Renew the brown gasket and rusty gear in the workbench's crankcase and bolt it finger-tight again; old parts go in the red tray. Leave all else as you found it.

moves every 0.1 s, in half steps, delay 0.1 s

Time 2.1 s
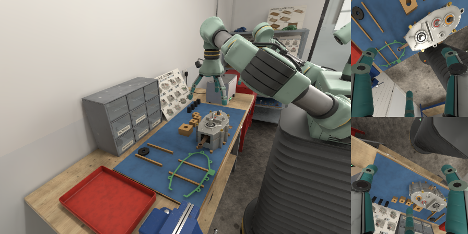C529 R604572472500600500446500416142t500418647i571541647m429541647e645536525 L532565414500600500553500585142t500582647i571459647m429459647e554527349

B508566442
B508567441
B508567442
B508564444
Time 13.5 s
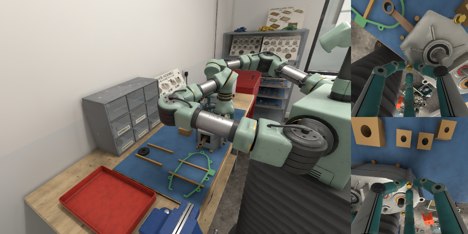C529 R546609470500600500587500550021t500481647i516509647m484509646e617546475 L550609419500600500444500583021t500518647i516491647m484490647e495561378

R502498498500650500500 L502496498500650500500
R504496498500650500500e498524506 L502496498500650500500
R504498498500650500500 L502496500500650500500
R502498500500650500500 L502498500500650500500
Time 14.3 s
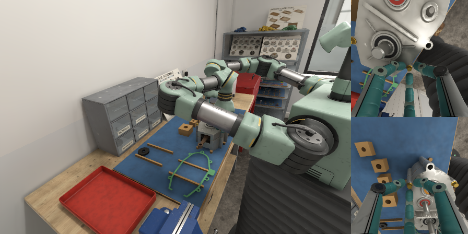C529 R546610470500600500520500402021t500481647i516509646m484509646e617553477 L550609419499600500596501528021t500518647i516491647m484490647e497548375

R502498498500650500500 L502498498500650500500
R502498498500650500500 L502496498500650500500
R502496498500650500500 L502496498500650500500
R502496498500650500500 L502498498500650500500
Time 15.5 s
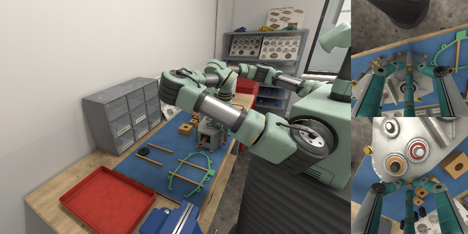C529 R546610470499600500406499533021t500481647i516509646m484509646e616562479 L550609419500600500474500404021t500518647i516491647m484490647e499541373

Rt500505500i497499500m503498500 Lt500496500i496502500m503502500
Ri496498500m504498500 Lt500495500i496503500m504503500
Rt500505500m504498500 Lt500495500i495503500m504503500
Rt500506500i496498500m504498500 Lt500495500i495503500m504503500
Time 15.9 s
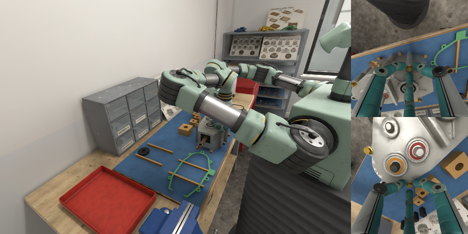C529 R546610470500600500406500533016t500485647i515508646m486508647e616562478 L550609419500600500474500403016t500515647i514492647m486492647e499541373

Rt500505500i496498500m504498500 Lt500495500i495503500m505502500
Ri496498500m504498500 Lt500499500i497502500m505502500
Rt500500499i501500500m505497500 Lt500498499i496502498m503502498
Rt500505498i496497498m504498498 Lt500495497i493504496m506504496
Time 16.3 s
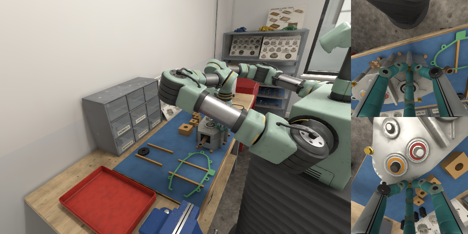C529 R546609470500600500406500533009t500489648i512507647m490506647e616562478 L550609419500600500474500403009t500512647i510494648m489494648e499541373

R502498498500492500500t500507497i493496496m505497496 L502498498500492500500t500495497i494503496m505503496
R502498498500452500500t500506498i494497497m503498497 L502498498500452500500t500496498
R502498498500404500500 L502498498500404500500
R502498498500370500500t500504498i496497498m504498498 L502498498500366500500
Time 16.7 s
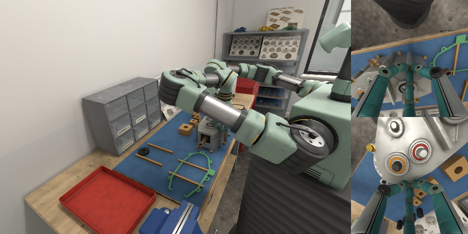C529 R546609470500600500402500519007t500490647i511507647m490505647e616562478 L550609419500600500487500401008t500512646i510495647m489494646e499541373

R502498498500356500500m505499498 L502496498500354502500m505504497
R502496498500354500500t500504498i496496497m506499497 L502496498500350502500i494502497
R500496498500352500500m507499497 L502496498500350500500t500496498m504504498
R502496498502354500500 L502498498502350500500
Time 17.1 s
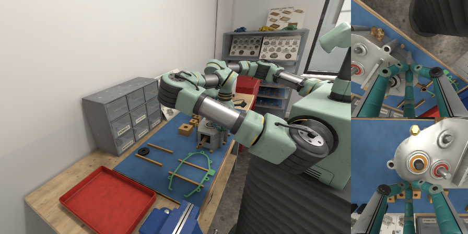C529 R546610470500600500420500440006t500490647i510507646m489505646e616557478 L550609419500600500566500425006t500511646i510495646m490494646e498543374

R502496496502354502500 L502498496502352500500
R502496496500354502500i496496498 L502498496500352500500
R502496496500352500500 L502498496500350500500e494532508
R502496496500352500500 L502498498500350500500
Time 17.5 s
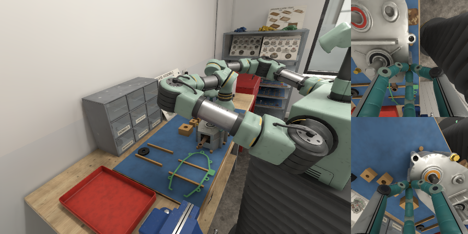C529 R546609470499600500504500400006t500490647i510506646m490505646e617552477 L550609419500600500599500515006t500511646i510496646m491494646e497548374

R502496496502352500500 L502498496500350500500
R504498496502354500500 L502498496500350500500i493501497m503504498
R504498498502354500500 L502498496500350500500
R504496498500354500500e496494496 L502498498500350500500
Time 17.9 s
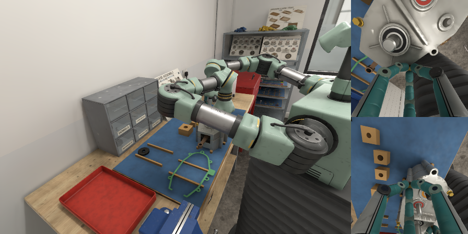C529 R546609470499600500579501439006t500490647i510506646m490505646e617549476 L550609419500600500551500586006t500511646i510496646m490495646e496553375

R504498498500352500500 L504498498500352500500
R504498498500352500500 L504498498500352502500
R504498500502352500500 L504498498500352500500
R504498500502354500500 L504498498500350500500
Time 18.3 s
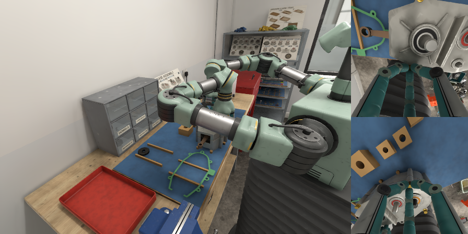C529 R546609470500600500599500511006t500490647i510506646m490505646e617548476 L550609419500600500477499597006t500511646i509495646m490495646e495557376

R504498500502354500500 L502498498500350500500e501542512
R504498500500354500500 L502498498500350500500i495501498m503503498
R504498500500352500500 L502500500500350500500
R502498500500352500500 L502500500500350500500
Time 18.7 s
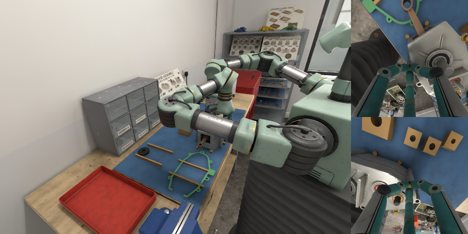C529 R546609470500600500556500583006t500490647i510506646m490505646e617546475 L550609419500600501410500544006t500511646i508495646m489495646e495563378

R502498500500352500500 L502500500500352500500
R502498500500354500500 L502498500500352500500i497503498m504504497
R502498500500354500500 L502500498500352500500e507546514
R502498500502354500500 L502498498500350500500
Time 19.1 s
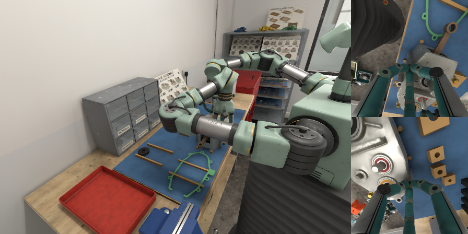C529 R546609470500600500473500596006t500490647i510506646m490505646e617544474 L550609419500600501409500459006t500511646i508495646m490495646e496570380

R502498500502360500500 L502500498500358500500
R502498498500400500500 L502500498500398500500
R502498498500448500500
hold
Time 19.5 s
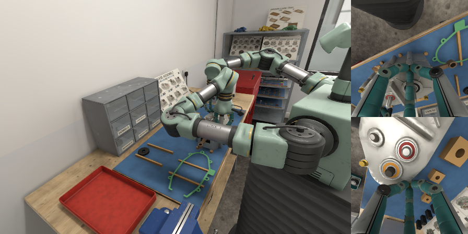C529 R546609470500600500416500554006t500490647i511506646m491505646e617543474 L550609419500600501462500408005t500510646i509495646m490495646e497576382

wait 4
R500500498
hold
hold
hold
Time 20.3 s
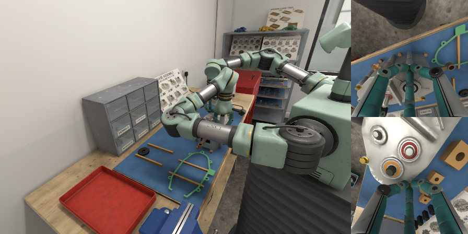C529 R546609470500600500414500551006t500490647i511505646m490505646e617543474 L550609419500600500465500406005t500510646i509495646m490495646e498577383

R500498498500506500500t500503499i498499500m503499499 L500500498500508500500t500498499i498501499m502501499
R500498498500522500500t500499500i499500500m501500500 L500500498500524500500t500499500i500500501m501500500
R500498498500560500500t500498500i501501500m499501500 L500500498500564500500t500502500i501499500m499499500
R500500498500602500500t500497500i503501500m498502500 L502498498500606500500t500503500i503499500m497499500
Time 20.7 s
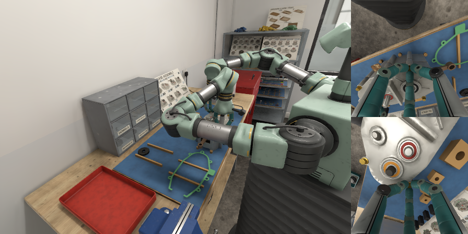C529 R546609470500600500416500555007t500489647i511506647m490505647e616543473 L550609419500600500461500408006t500511646i509494646m489495646e497577383

R502500498500632502500t500497500i504502500m497502500 L502498498500636500500t500504500i503499499m496498500
R502498498500642502500t500493500i505503500m494503500 L502498498500646500500t500505500i505498499m495497500
R504498498500644502500t500493499i503502500e498518506 L502498498500648500500t500504500i505498500e491464489
R502498498498646500500t500494499m497502500 L502496500500648500500m499498501
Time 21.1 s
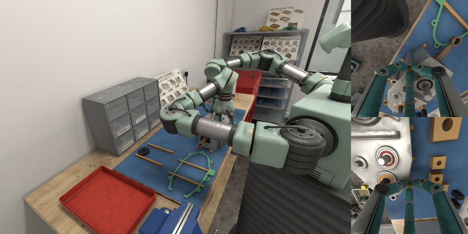C529 R546609470499600500478500598017t500483647i515508646m486508647e617544474 L550609419500600500407500464016t500516646i513492646m485492646e496569380

R504498498498646500500t500498499 L502496500500648500500t500502501i502499501m500499501
R502498498500646500500t500501500i500501500 L502496500500646500500
R504498498500646500500 L502498498500646500500
R502496498500646500500 L502498498500646500500
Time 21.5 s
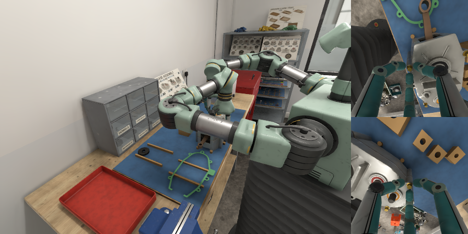C529 R546610470500600500551500586022t500480646i516509646m484509647e617546475 L550609419500600500408500538021t500518647i516491647m484491647e496564379

R502496498500644500500 L502498498500648500500
R502498498500644500500 L502496498500648500500
R502500498500644500500 L502496498500648500500
R502498498500646500500e498524506 L502498498500648500500
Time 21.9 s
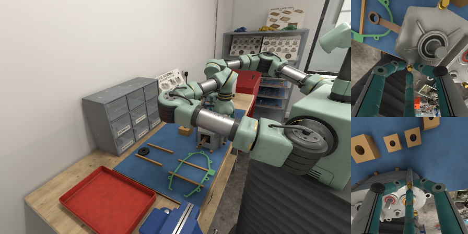C529 R546610470500600500600500507021t500481646i516509646m484509647e617547475 L550609419500600500480500598021t500518647i516491647m484491647e496556376

R504496498500646500500 L502498498500648500500
R504498498500646500500 L502498498500648500500
R504498498500646500500 L502498498500646500500e502480494
R502498498500646500500 L504496500500646500500
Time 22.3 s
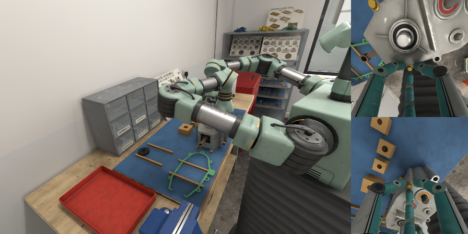C529 R546610470500600500578500437021t500481646i516509646m484509646e617550476 L550609419500600500554500584021t500518647i516491647m484491647e496552375

R502498498500646500500 L504496498500648500500
R502498500500644500500 L502496500500648500500
R502498498500644500500 L502498498500648500500
R502496498500644500500 L502498498500648500500
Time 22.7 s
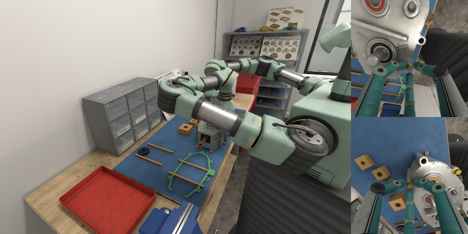C529 R546610470500600500503500400021t500481646i516509646m484509646e616553477 L550609419499600500599501513021t500518647i516491647m484491647e497548374

R502498498500646500500 L502498498500648500500
R502498498500646502500 L502498498500648500500
R502498498500646502500 L502498500500646500500
R504498498500644500500 L502498498500646500500
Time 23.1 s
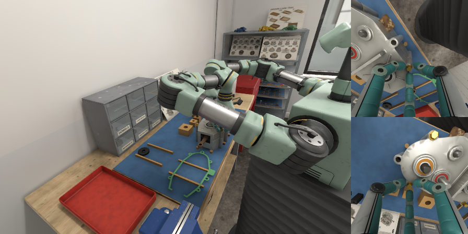C529 R546609470500600500420500441021t500481646i516509646m484509646e616557478 L550609419500600500566501425021t500518647i516491647m484491647e498543373

R504498498498644500500 L502498500500648500500
R502498498498636500500 L502498498498640500500
R502498498500598500500 L502496498500600500500
R502496500500552500500 L504496498500552500500
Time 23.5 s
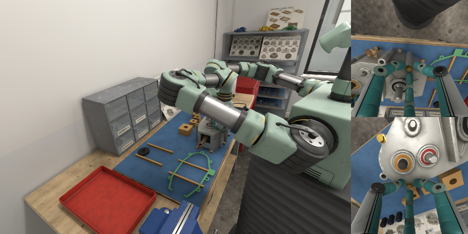C529 R546610470500600500401500510021t500481646i516509646m484509646e616560478 L550609419500600500497500400021t500518647i516491647m484491647e499541373

hold
L502498498
hold
Rt500504500i497498500m503498500 Lt500495500i496502500m504502500
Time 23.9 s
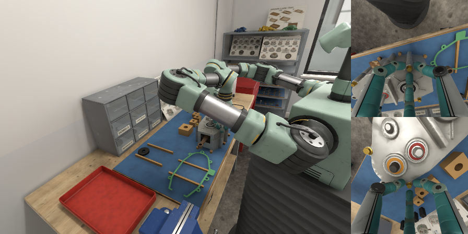C529 R546609470500600500406500533021t500481646i516509646m484509646e616561478 L550609419500600500474500403021t500518647i516491647m484491647e499540372

R502498498i496498500m504497500 Lt500494500i495502500
Rt500505500i496497500 Lt500494500i495503500m505503500
Rt500505500i496497500m504497500 Lt500494500i495503500m505503500
Rt500504500i496497500m504498500 Lt500494500i495503500m505503500
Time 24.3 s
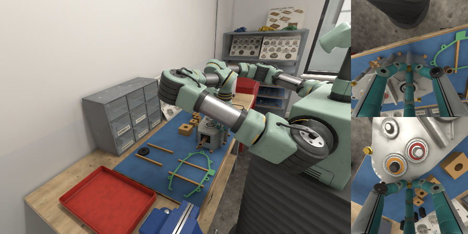C529 R546609470500600500405500533012t500486646i512507647m488507647e616561478 L550609419500600500474500403010t500512647i512493647m488493647e499540372

Rt500505500i496498500m505498500 Lt500494500i495503500m501501500
Rt500499500m505498500 Lt500497497i496502497m505503497
Rt500503498i496498497m504498497 Lt500495496i493504495m507504495
R502498498500492500500t500505497i494496496m506496496e494510498 L502500500500492502500i494504495
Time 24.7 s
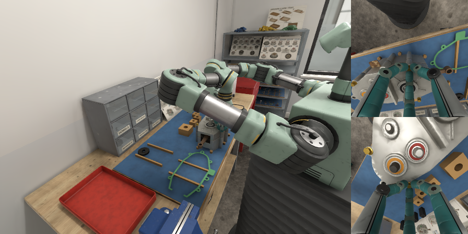C529 R546609470500600500405500532008t500487647i510506647m490506648e616561478 L550609419500600500474500403007t500510647i510494647m489494647e499540372

R502498498500452500500t500504498i496497497m504498497e496500498 L502498500500452502500t500496498i495503497m506503497
R504498498500406500500 L504496500500404500500i495502498m504503498
R504496498502368500500 L504496498500368500500
R504498498502356500500 L502498498500354500500
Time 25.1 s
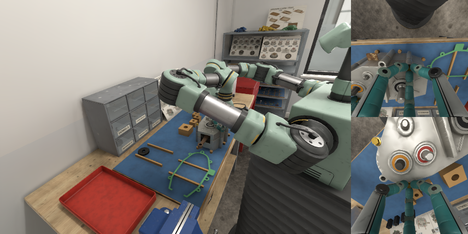C529 R546610470500600500400500500007t500488646i510505646m490505647e615560478 L550609419500600500507500400007t500511647i510495647m490494647e499541373

R504496498500352500500 L502498500500350500500i495502497m505503497
R504496500500354500500t500504498i495497497m505497497 L502498500502350500500t500495498i494503497m506504497
R504496500500354500500 L502498498502350500500
R502498500500354500500i495496497 L502496498500350500500
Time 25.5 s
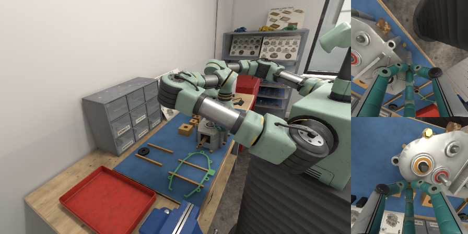C529 R546610470500600500435500424007t500489646i510506646m490506647e616556478 L550609419500600500581500442006t500511647i510495647m490494647e498544374

R502496498500352500500 L502498498500350500500e494532508
R502496498500352500500 L502498500500350500500
R504496498500352502500 L500498498500352500500
R504496500500352502500 L500498498500350500500
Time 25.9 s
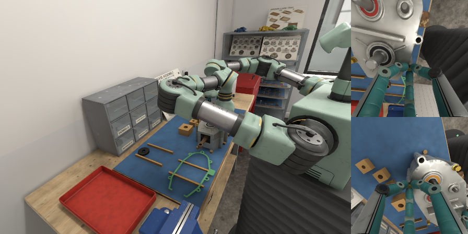C529 R546610470500600500516500401007t500489646i510506646m490506646e617552477 L550609419500600500597500526006t500510647i510495647m490494647e497548374

R504496500502354500500 L502498498500350500500
R502496500502354500500 L502498498500350502500
R502496498502354500500 L502498498500352500500
R502498498500352500500i496496498m507497497 L502498498500352500500
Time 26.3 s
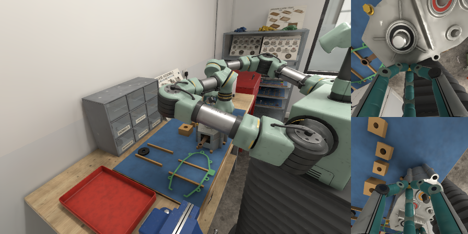C529 R546609470500600500586500448007t500489646i509506646m489505647e617549476 L550609419500600500541500591006t500511647i510495647m490495647e496553375

R502496498500352500500 L502498498500350500500
R502496498500352500500 L502498498500350500500
R502496498500352500500 L502498498500350500500e499542512
R504498498500352500500 L502498498500352500500
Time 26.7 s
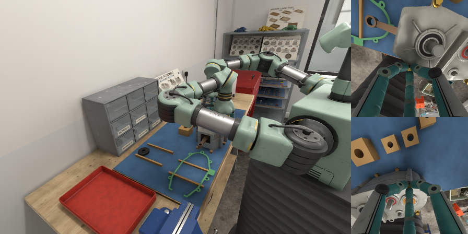C529 R546609470500600500595500532006t500488646i510505646m490505647e617546475 L550609419500600500456500590006t500511647i510495647m490495647e495558377

R502498498500352502500 L502498498500350500500
R502498498500354502500 L502498498500350500500
R504498498500354500500 L504498498500350500500
R504498498502352500500 L504498498500352500500
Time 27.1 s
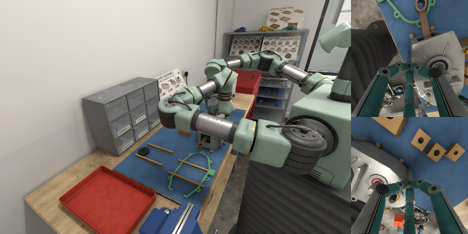C529 R546609470499600500536500593006t500488646i510505647m491505646e617544475 L550609419500600501403500523006t500510647i510495647m490494647e495565378

R502498498502352500500 L502498498500352500500
R504498498500352500500m505496497 L502498498500352500500
R504498498500354500500 L504498498500350500500
R504498498500360500500 L504498498500358500500e511544517
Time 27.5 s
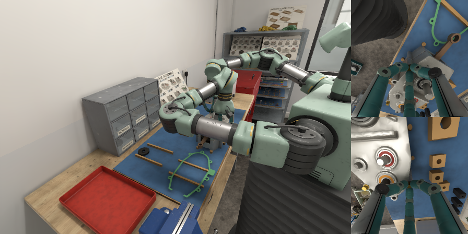C529 R546609470500600500443500582006t500488646i510505647m491505646e617543474 L550609419500600501427500431006t500510647i510495647m490494647e496572381

R502498498500400500500 L504498500500400500500
L502498500500448500500
R504498498
hold
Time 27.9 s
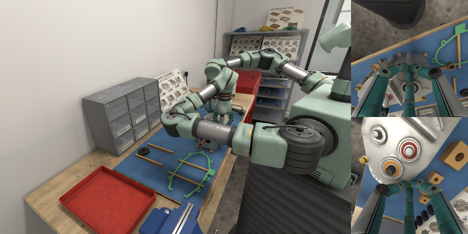C529 R546609470500600500413500550006t500488646i510505647m491505646e617542474 L550609419500600500464500407006t500510647i510495647m490494647e497576382

Rt500502500i496498498m503497498 Li494501497m504503498
Ri497498498m502498498 Lt500497498i496501498m503502498
R504498498500508500500t500501500i499499500m501499500 L502498498500508500500t500499499i499500499m501501499
R504498500500522500500t500499499i501500500m499500500 L502498500500522500500t500501500i501500500m499500500
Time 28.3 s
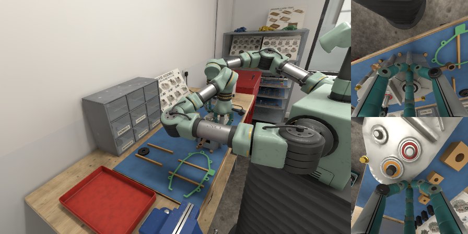C529 R546609470500600500413500550007t500488647i510506647m490506646e617542474 L550609419500600500464500407007t500511647i510494647m490494647e497577382

R504498500500562500500t500497499i502501500m499501500e496514504 L502498500500562500500t500502500i502499500m498499500
R502498500500602500500t500496500i503501500m497501500 L502498500500602502500t500503500i503499500m497498500
R502498498500632500500t500495500i503502500m496502500 L504498498500634502500t500504500i504498500m496497500
R502496498500642500500i504503500m495503500 L504498498500644500500t500506500i505497500m496497500
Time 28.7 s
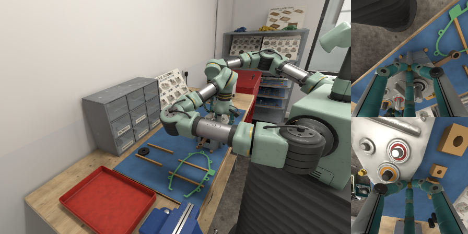C529 R546609470500600500439500579012t500485646i513507647m488506647e617543474 L550609420500600500431500428012t500513647i513493647m488493647e497574382

R502498498500644500500 L504498498500648500500i503498500
R502498498500644500500t500499501 L502498498500648500500
R502498498500644502500 L502496498500648500500
R502498498500646502500 L502496498500646500500
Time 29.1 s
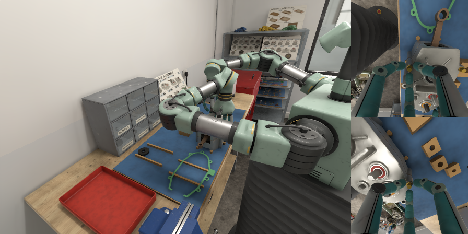C529 R546609470500600500519500598020t500482646i516509647m484509647e617544474 L550609419500600501400500506021t500519647i516491647m484491647e496567379

R504498498500646500500 L502496498500646500500e499470490
R504498498500646500500 L502498498500646500500
R502496498500644500500 L502498498500648500500
R502496498500644500500 L502498498500648500500
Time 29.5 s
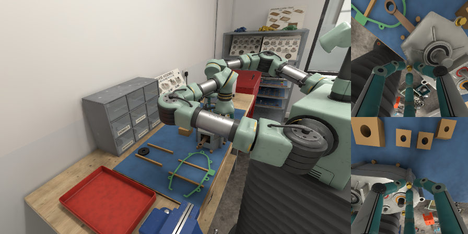C529 R546609470500600500587500549021t500482647i516509647m484509647e617546475 L550609419500600500440500580021t500519647i516491647m484491647e495561377

R502498498500646500500 L502496498500648500500
R504498498500646500500e496520504 L502496498500648500500
R502498498500646500500 L502498500500648500500
R504498498500644500500 L502498500500648500500
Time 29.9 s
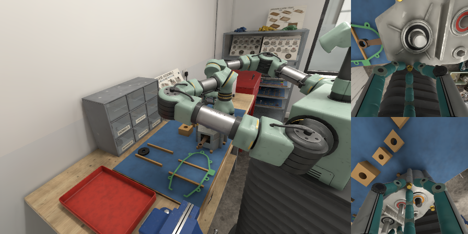C529 R546609470500600500590500457021t500482647i516509647m484509647e617548476 L550609419500600500534500594021t500519647i516491647m484491647e496553376

R502498498500644500500 L502498500500646500500
R502498500500644500500 L502496498502646500500
R502496498500646502500 L502498498500648500500
R502496498500646502500 L502498498500648500500
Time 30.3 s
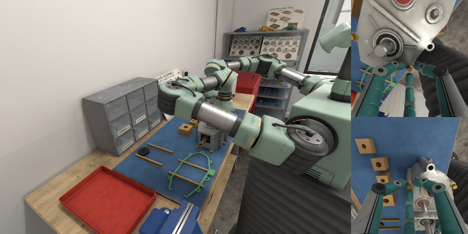C529 R546609470500600500537500407021t500482647i516509647m484509647e617550476 L550609419500600500589500545021t500519647i516491647m484491647e497550375

R504498498500646500500e498530506 L502498498500648500500
R502498498498644500500 L504496498500648500500
R502498500498644500500 L502496498500648500500
R502498498500644500500 L502498500500648500500
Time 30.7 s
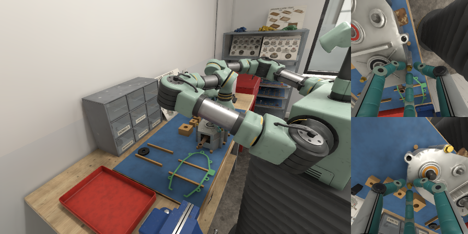C529 R546609470500600500453500412021t500482647i516509647m484509647e617554478 L550609419500600500592500460021t500519647i516491647m484491647e497545374

R502498498500646500500 L502498498500646500500
R502498498500646500500 L502498498500648500500
R502498498500646500500 L502498498500648500500
R502498498500636500500 L502498498500640500500
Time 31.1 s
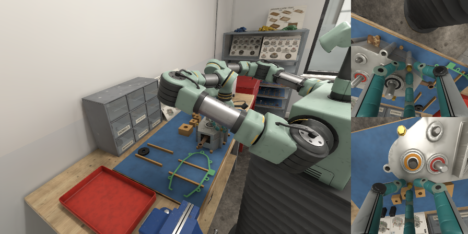C529 R546609470500600500403500478021t500482647i516509647m484509647e616558478 L550609419500600500528500404021t500519647i516491647m484491647e498542373

R502498498500598500500 L502496500500598500500
L502498498500552502500
hold
R504498498 L504498498
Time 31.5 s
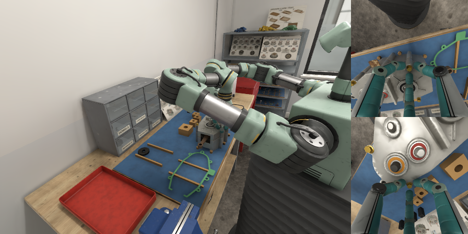C529 R546609470500600500405500531021t500482647i516509647m484509647e616561478 L550609419500600500475500403021t500519647i516491647m484491647e499540373

L504496498500500500500
Rt500505500i495498500m504498500 Lt500495500i496502500m504502500
Rt500506500i495497500 Lt500494500i495502500m504503500
Rt500506500i495497500m505497500 Lt500494500i495502500m504503500
